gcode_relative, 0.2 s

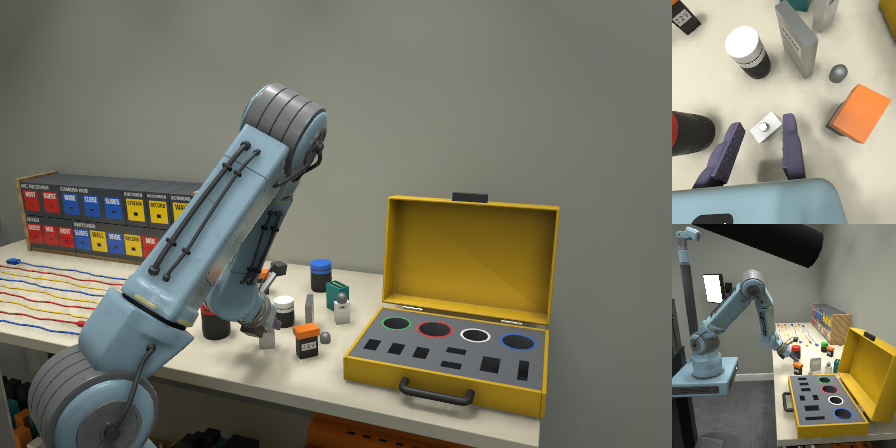R 535 31 58, 75 -1 -66, -1 -100 0, 46. Base. Camera -336 -465 544, 89 37 -27, 38 -93 -2

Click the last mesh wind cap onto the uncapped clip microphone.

G91 G1 X2.0 Y-2.3 Z22.9
